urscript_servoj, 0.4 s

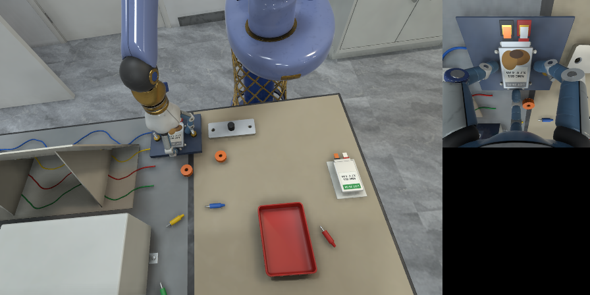R joints 62 41 24 105 -24 40 -85, 389 -321 28, 0 0 -100, 51 86 0, 67, tips 0 -42 144, 36 21 144, -36 21 143. Torso joints 534. Base. Camera 773 -142 620, -49 -7 -87, 6 99 -12
servoj([1.0898, 0.7094, 0.4111, 1.8303, -0.4201, 0.6912, -1.4790])
rq_move(135)
set_thumb([0.000, -0.042, 0.144])
set_index([0.036, 0.021, 0.144])
set_middle([-0.036, 0.021, 0.143])
set_torso([0.534])
set_base([0.000, 0.000, 0.0000])

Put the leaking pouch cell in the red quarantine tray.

servoj([1.0843, 0.7193, 0.4046, 1.8312, -0.4262, 0.6794, -1.4734])
rq_move(151)
set_thumb([0.000, -0.037, 0.138])
set_index([0.031, 0.019, 0.137])
set_middle([-0.032, 0.018, 0.137])
